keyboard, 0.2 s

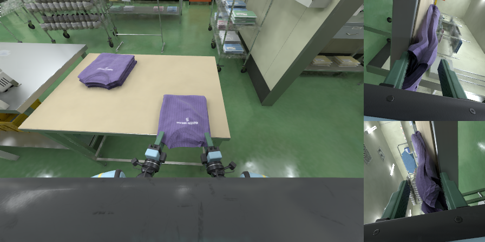R 114 523 265, -13 9 99, 0 100 -9, 48. L -91 522 271, 22 9 97, -2 -100 9, 46. Base. Head 0 55. Camera 1348, 0 82 57, 100 0 0

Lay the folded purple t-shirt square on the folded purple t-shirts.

R> s4 L> a1 s4
